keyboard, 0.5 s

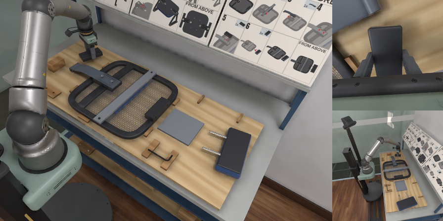R -355 825 1128, 0 100 0, -60 0 80, 55. Base. Camera 1628, 4 74 67, 100 -5 0

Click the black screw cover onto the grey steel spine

> d54 r36 s96 e32 x21
